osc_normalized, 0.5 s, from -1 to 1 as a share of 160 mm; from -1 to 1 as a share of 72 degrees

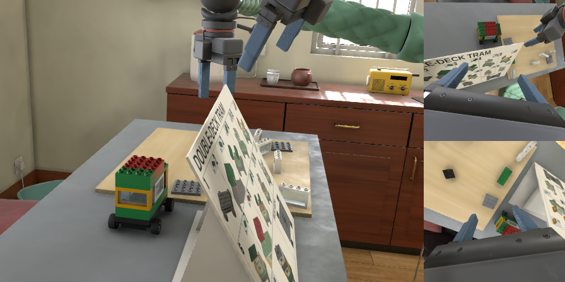R 816 45 222, 0 0 -100, -40 92 0, 78. L 789 306 349, 26 -43 -87, -67 -73 16, 110. Base. Camera 997 1031 440, -17 -94 -30, -99 16 5

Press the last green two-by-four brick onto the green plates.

[-0.373, 0.116, -0.214, 0.000, -0.008, 0.452, -0.41, 0.000, 0.000, 0.000, 0.000, 0.000, 0.000, -1.00, 0.000, 0.000, 0.000]
